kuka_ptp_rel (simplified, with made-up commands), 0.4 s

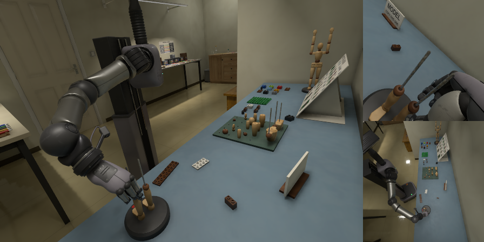R joints 119 121 66 61 -69 -64 -41, 220 -649 829, 8 24 -97, 94 -34 -1, 16, tips 12 20 105, 13 59 106, 5 37 62, -9 34 55. Torso joints 729. Base. Camera 432 -922 1143, -22 89 -40, 98 19 -12

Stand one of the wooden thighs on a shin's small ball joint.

PTP_REL {A1 -6.89, A2 -0.23, A3 11.61, A4 3.54, A5 -1.60, A6 -5.22, A7 5.28}
GRIP(19.9)
SET_thumb({thumb_x 0.9, thumb_y -1.0, thumb_z -0.3})
SET_index({index_x 0.1, index_y 2.4, index_z -0.3})
